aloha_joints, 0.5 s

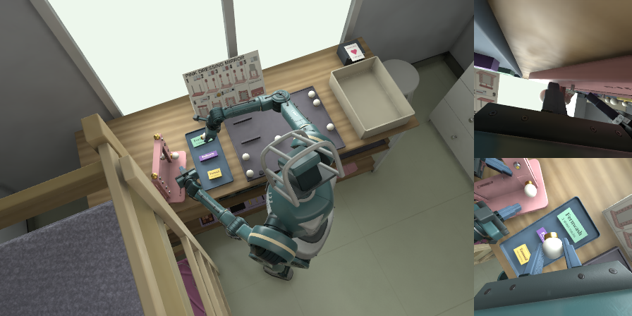R joints 68 43 -72 88 69 -72 17, 573 -198 172, 32 18 -93, 45 -89 -2, 35. L joints 31 -12 -13 51 26 -29 146, 653 -30 37, 72 -48 -51, 55 83 0, 0. Torso joints 421. Base. Camera -21 467 1800, 22 -35 -91, -90 -43 -6
[0.548, -0.207, -0.232, 0.896, 0.449, -0.511, 2.557, 0.00, 1.195, 0.745, -1.252, 1.545, 1.203, -1.254, 0.303, 0.31, 0.421, 0.000, 0.000, 0.000]

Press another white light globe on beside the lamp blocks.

[0.567, -0.209, -0.229, 0.807, 0.443, -0.516, 2.557, 0.00, 1.155, 0.485, -1.222, 1.271, 0.994, -0.925, 0.314, 0.01, 0.420, 0.000, 0.000, -0.001]
